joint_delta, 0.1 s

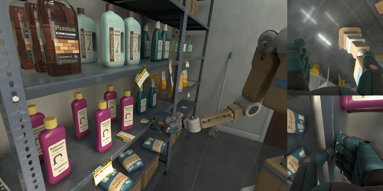R joints -11 13 86 -65 -44 92, 454 -541 11, 61 -73 -31, 20 -24 95, 3, tips 0 -16 180, 43 13 184, 14 13 184, -14 13 184, -43 13 184. L joints 25 138 123 -36 88 -62, 280 339 556, 0 0 -100, 0 -100 0, 156, tips 0 97 180, 43 -93 183, 14 -93 183, -14 -93 183, -43 -93 183. Torso joints 661. Camera 761 304 499, -24 -92 -31, -97 24 4

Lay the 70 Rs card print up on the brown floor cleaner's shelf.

R500500500500500500523t500486500i500513499m500513499r500513499l500513499
